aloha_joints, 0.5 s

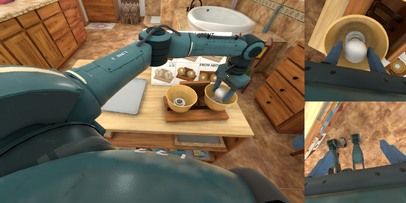R joints 110 52 -85 124 -68 100 -105, 340 -181 284, 0 0 -100, 0 -100 0, 110. L joints 89 7 -94 55 91 -86 -163, 578 39 126, 1 0 -100, 52 86 0, 57. Torso joints 346. Base. Head 38 49. Camera 91 47 511, 52 40 -75, 61 -79 0
[1.554, 0.123, -1.641, 0.954, 1.595, -1.497, -2.853, 0.52, 1.915, 0.902, -1.478, 2.164, -1.187, 1.745, -1.835, 1.00, 0.346, 0.000, 0.000, 0.000, 0.656, 0.854]

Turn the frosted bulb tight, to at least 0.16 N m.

[1.523, 0.125, -1.610, 0.949, 1.559, -1.498, -1.862, 0.52, 1.898, 0.907, -1.490, 2.178, -1.208, 1.728, -1.833, 1.00, 0.354, 0.000, 0.000, 0.000, 0.656, 0.854]
